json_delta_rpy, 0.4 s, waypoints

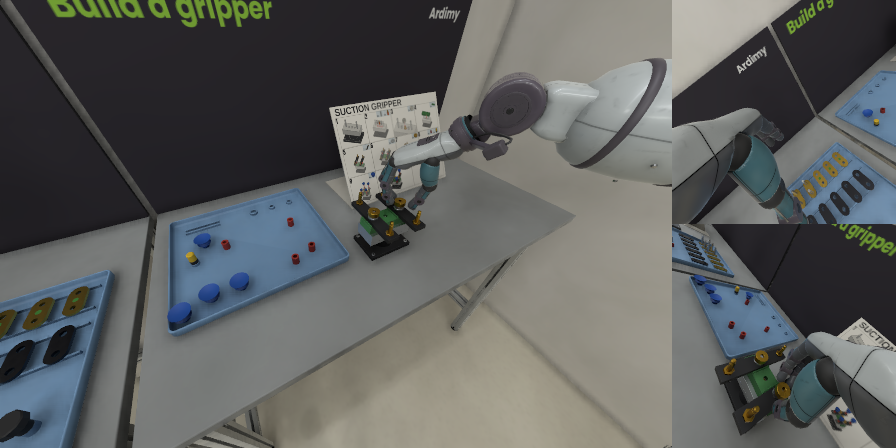R 621 -288 130, 5 2 -100, 69 72 5, 30, tips 21 33 153, 33 83 154, 9 84 155. L 505 547 357, 0 0 -100, -100 0 0, 119, tips 21 14 152, 30 -130 154, 6 -130 154. Base. Head -15 42. Camera 238 -22 441, 72 -19 -67, -26 -97 0

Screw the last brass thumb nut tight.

{"right": {"position": {"x": 2.0, "y": 0.1, "z": -1.3}, "rotation": {"roll": 0.4, "pitch": 0.3, "yaw": 27.9}, "grip": 0.25, "thumb": {"thumb_x": -0.4, "thumb_y": 0.1, "thumb_z": 0.0}, "index": {"index_x": 0.0, "index_y": 0.1, "index_z": 0.0}, "middle": {"middle_x": 0.0, "middle_y": 0.1, "middle_z": 0.0}}, "left": {"position": {"x": 0.4, "y": 0.2, "z": -0.5}, "rotation": {"roll": 0.0, "pitch": 0.2, "yaw": 0.0}}, "base": {"forward": 0.0, "left": 0.1, "turn_left": 0.0}, "head": {"pan": 0.1, "tilt": 0.0}}
